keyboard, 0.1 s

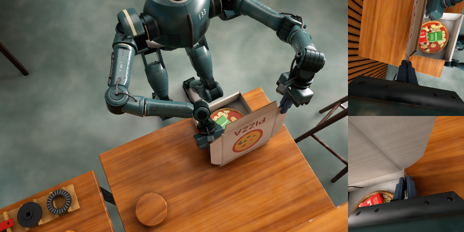R 127 1140 292, 31 71 -63, -91 3 -41, 8. L 338 944 407, -14 94 -32, -39 24 89, 2. Base. Camera 1189, -3 92 38, 100 3 0

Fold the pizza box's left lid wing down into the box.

R> r1 w1 x2 L> x2
